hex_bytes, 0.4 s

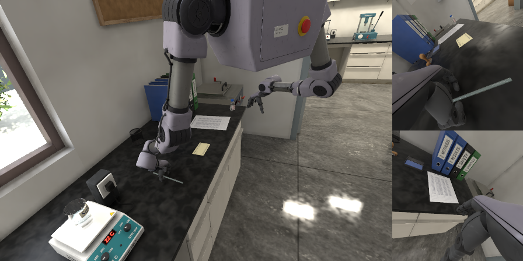R 329 574 1176, 0 100 0, -52 0 85, 96, tips 15 -12 123, 26 106 124, 5 106 125, -16 106 122, -40 102 103. L -247 753 801, 0 100 0, -26 0 -97, 13, tips 16 -27 108, 23 -66 110, 5 -43 75, -11 -40 66, -27 -38 60. Base. Camera 758, -5 51 86, 99 10 0

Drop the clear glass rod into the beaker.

8008008008008008000008008008008008008008008008008008008008008008007FD800864800800800DD1800800800800800800800800800800800800800800800800800800
